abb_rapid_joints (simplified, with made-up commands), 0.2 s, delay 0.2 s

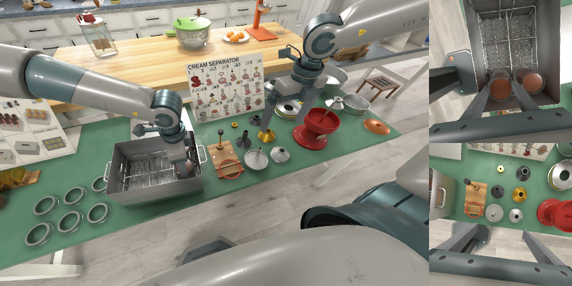R joints -26 124 22 133 -72 64 -127, 421 -364 259, 0 0 -100, 0 -100 0, 128. L joints 103 12 -112 121 -89 68 12, 440 -11 144, 0 0 -100, 100 -7 0, 66. Torso joints 695. Base. Camera 127 -26 652, 58 -19 -79, -32 -95 0
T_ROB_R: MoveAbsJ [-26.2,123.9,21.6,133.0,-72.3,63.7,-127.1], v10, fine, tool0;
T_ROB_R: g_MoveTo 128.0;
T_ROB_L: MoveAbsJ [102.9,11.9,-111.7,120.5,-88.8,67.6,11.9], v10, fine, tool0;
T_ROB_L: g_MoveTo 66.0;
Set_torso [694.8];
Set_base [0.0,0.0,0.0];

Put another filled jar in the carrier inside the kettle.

T_ROB_R: MoveAbsJ [-26.3,123.9,21.5,133.0,-72.5,63.5,-127.0], v10, fine, tool0;
T_ROB_L: MoveAbsJ [101.2,11.4,-113.0,120.1,-91.0,66.9,12.6], v40, fine, tool0;
T_ROB_L: g_MoveTo 55.9;
Set_torso [696.2];
Set_base [-0.1,-0.1,0.0];
